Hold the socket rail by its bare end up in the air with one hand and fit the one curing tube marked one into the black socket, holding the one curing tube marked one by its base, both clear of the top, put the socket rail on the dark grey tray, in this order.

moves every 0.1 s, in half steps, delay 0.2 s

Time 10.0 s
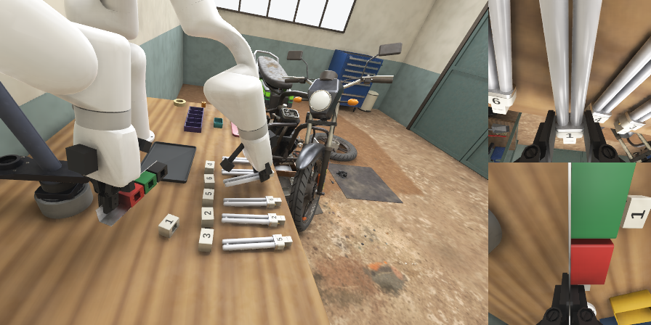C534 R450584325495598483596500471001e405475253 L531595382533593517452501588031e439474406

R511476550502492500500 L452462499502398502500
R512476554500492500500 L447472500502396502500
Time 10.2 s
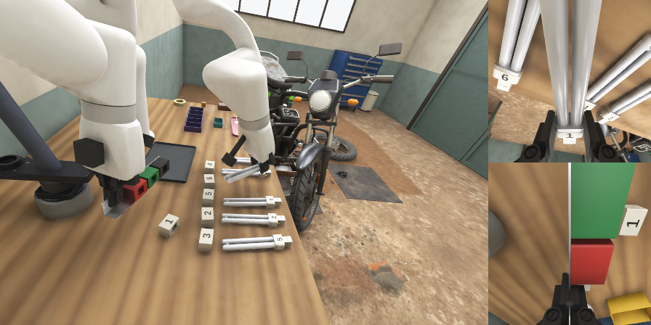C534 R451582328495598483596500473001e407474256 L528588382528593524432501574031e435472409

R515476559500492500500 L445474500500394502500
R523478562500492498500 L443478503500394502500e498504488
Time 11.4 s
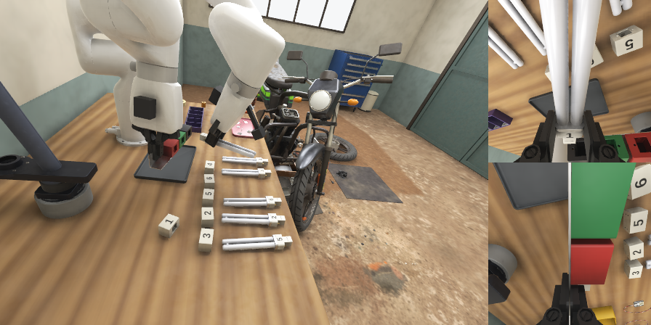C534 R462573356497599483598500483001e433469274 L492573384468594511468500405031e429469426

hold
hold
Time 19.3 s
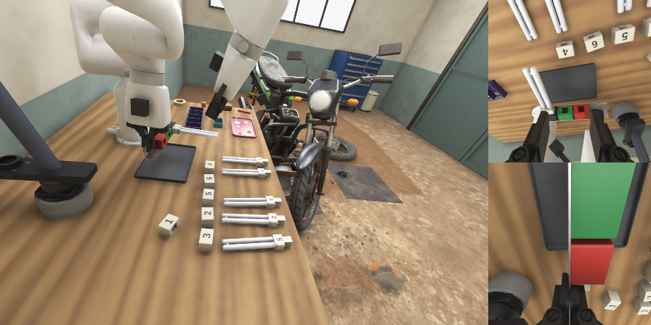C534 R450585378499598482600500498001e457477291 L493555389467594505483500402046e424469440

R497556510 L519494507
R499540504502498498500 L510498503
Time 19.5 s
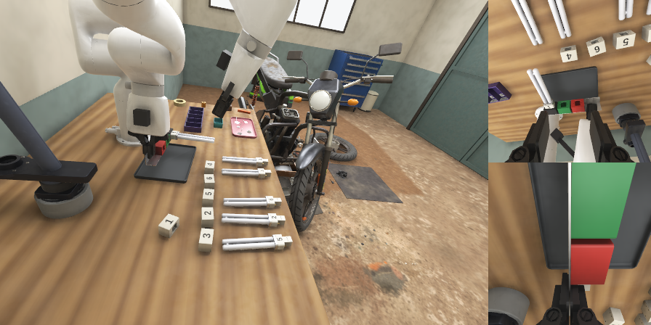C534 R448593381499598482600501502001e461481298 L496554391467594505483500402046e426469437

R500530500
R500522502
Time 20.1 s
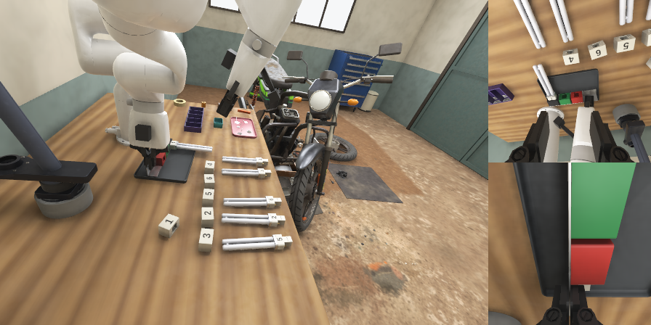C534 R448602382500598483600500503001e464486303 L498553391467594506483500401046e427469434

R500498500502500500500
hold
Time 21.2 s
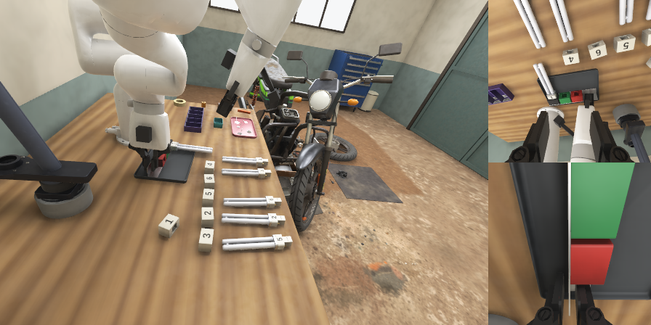C534 R448603382500599483600500503013e464486303 L498553391467594506483500402046e427469434

R500490500
R500476500
R501454504
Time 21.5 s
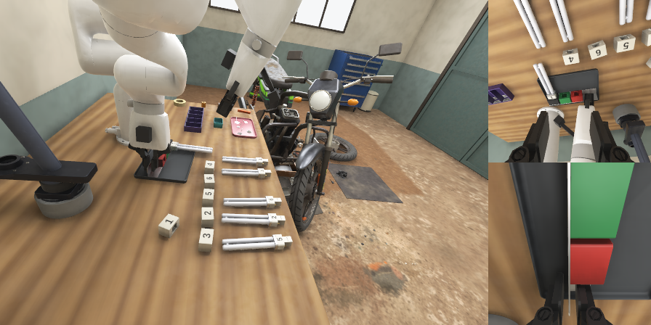C534 R448603382500599483600500503013e464486303 L498553391467594506483500402046e427469434

R507436509500500500523
R517428519
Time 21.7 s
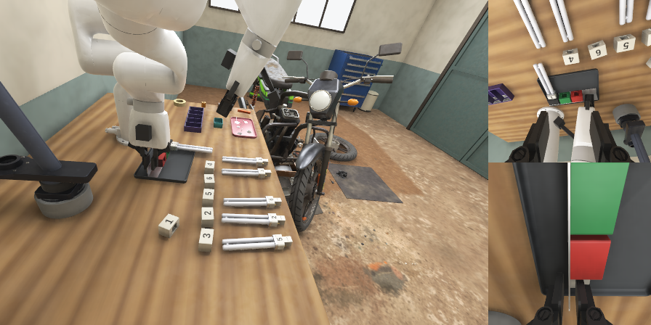C534 R448601382500599483600500503013e464485302 L498553391467594506483500402046e427469434

R526428526
R533430533
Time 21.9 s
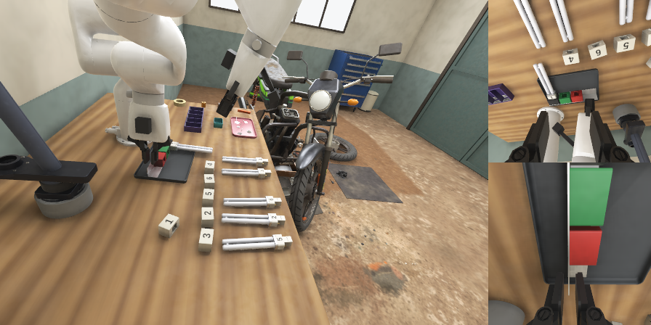C534 R448595383500599484600500503013e462483300 L498553391467594506483500402046e427469434

R531432537
R526452528
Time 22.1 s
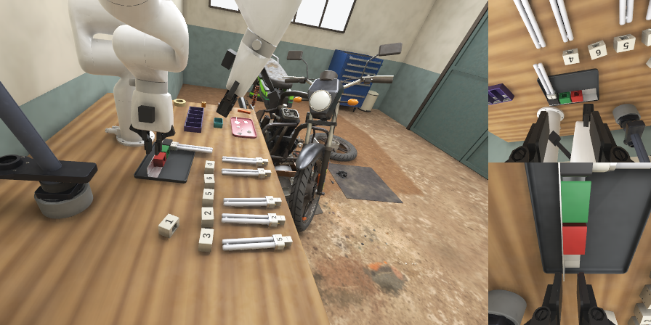C534 R451588385500599483600500502020e461482299 L498553391467594506483500402046e427469434

R516470517
R507486509
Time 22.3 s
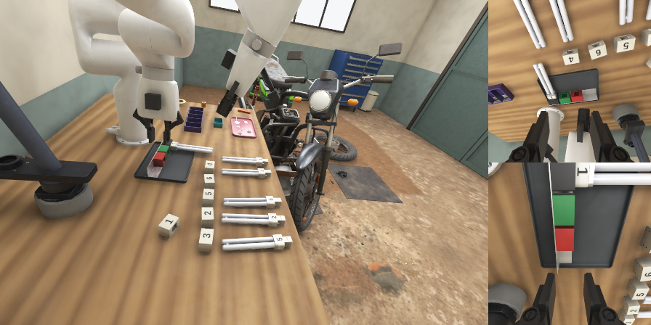C534 R454581389500599484600500503036e461482299 L498553391467594506483500402046e427469434

hold
hold
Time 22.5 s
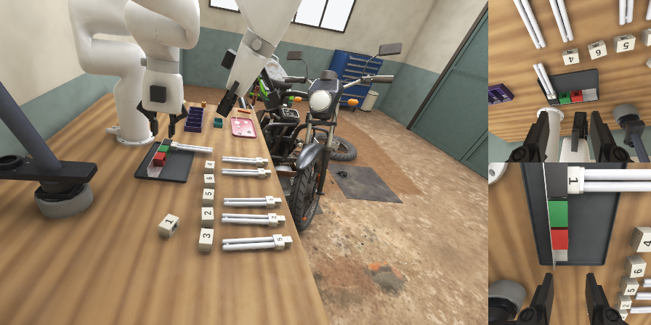C534 R456578390500599483600501503036e462483299 L498553391467594506483500402046e427469434

hold
hold
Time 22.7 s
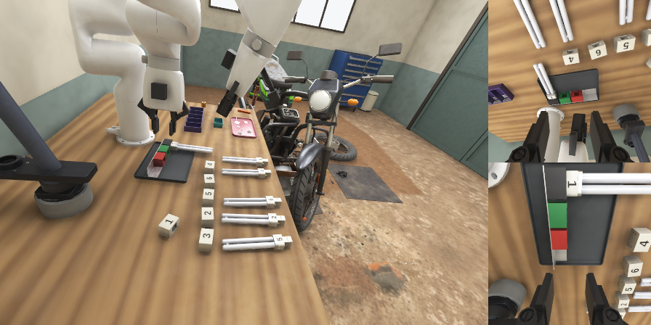C534 R456577391500599483600500503036e462483300 L498553391467594506483500402046e427469434

hold
hold
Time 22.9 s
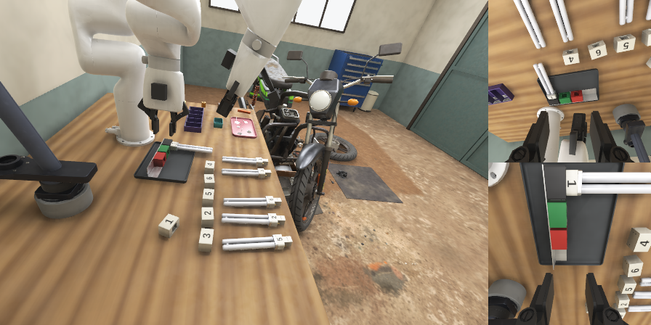C534 R456577391500599483600500503036e462483300 L498553391467594506483500402046e427469434

hold
hold
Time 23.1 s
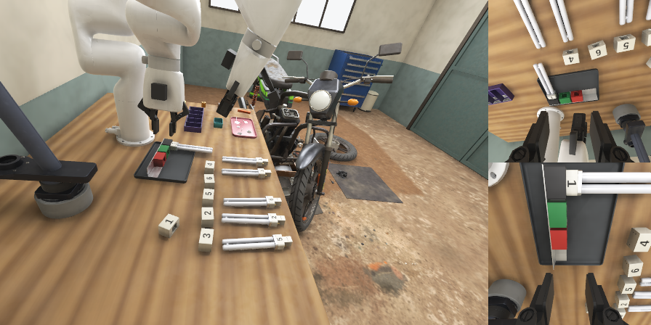C534 R456577391500599483600500503036e462483300 L498553391467594506483500402046e427469434

hold
hold
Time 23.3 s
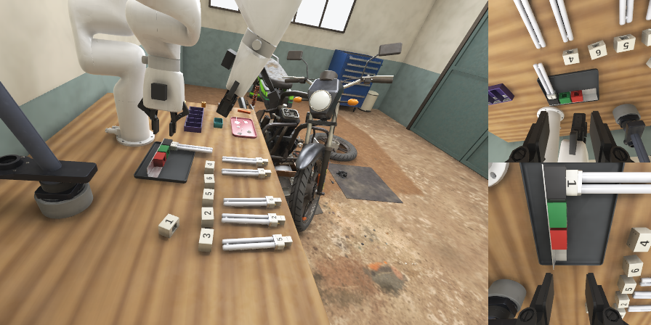C534 R456577391500599483600500503036e462483300 L498553391467594506483500402046e427469434

hold
hold
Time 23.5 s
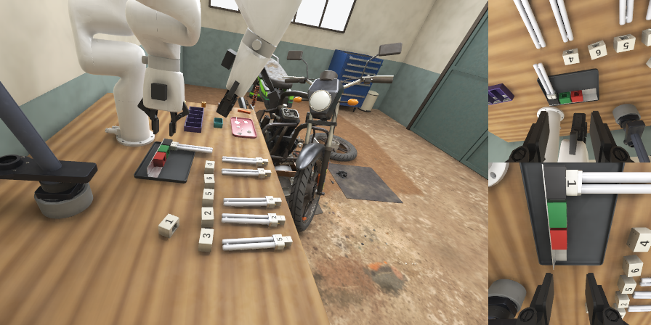C534 R456577391500599483600500503036e462483300 L498553391467594506483500402046e427469434

done
